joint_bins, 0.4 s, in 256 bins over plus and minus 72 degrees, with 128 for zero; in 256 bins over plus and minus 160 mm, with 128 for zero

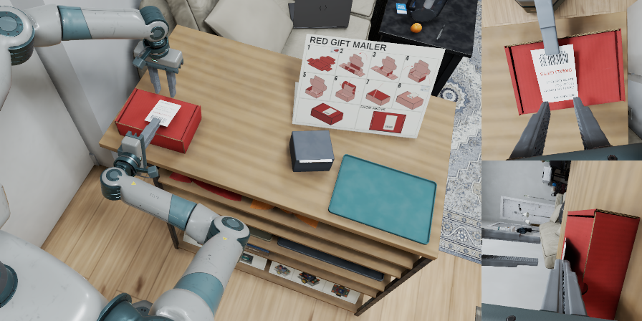R joints 49 0 -89 95 -29 -86 -6, 652 174 962, 97 15 -20, -20 -3 -98, 0. L joints 103 21 -122 67 113 -70 47, 750 191 1006, 0 0 -100, -14 99 0, 40. Torso joints 777. Base. Camera 66 -375 2003, 48 21 -85, 44 -90 3

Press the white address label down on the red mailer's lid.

127 128 128 127 127 128 129 0 122 127 127 127 125 132 129 79 128 128 128 128
